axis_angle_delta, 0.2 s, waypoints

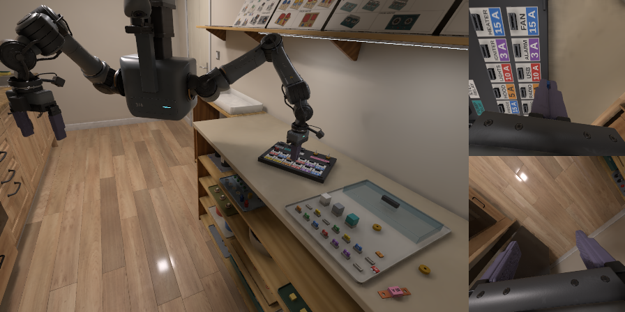R 566 -113 279, 0 0 -100, 0 100 0, 94. L 173 666 86, 0 1 -100, 79 -61 0, 4. Base. Camera 1123 503 572, -88 -9 -47, -13 99 5

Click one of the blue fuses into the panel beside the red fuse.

right position: 0.0 0.0 0.0; rotation: -1.00 -0.08 0.00 0.1
left position: -4.8 -0.9 -0.1; rotation: 0.00 0.00 1.00 3.5; gripper: 0.0
